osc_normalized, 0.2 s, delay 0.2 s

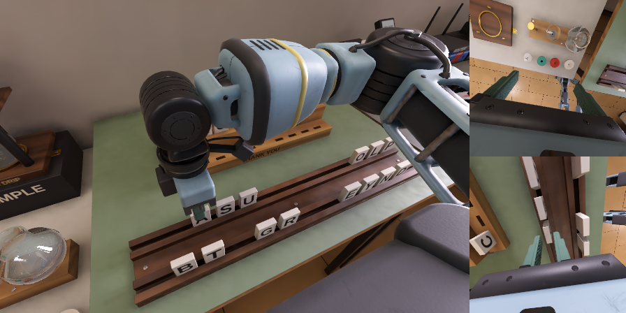R 414 -54 941, 1 0 -100, -100 1 -1, 24. L 402 381 1117, 0 0 -100, 0 -100 0, 110. Base. Head -24 46. Camera 195 -33 1290, 63 -28 -72, -41 -91 0

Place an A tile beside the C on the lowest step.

[-0.002, 0.000, -0.053, 0.008, -0.005, 0.001, 1.00, 0.000, 0.000, 0.000, 0.000, 0.000, 0.000, -1.00, 0.000, 0.000, 0.000, 0.000, 0.000]
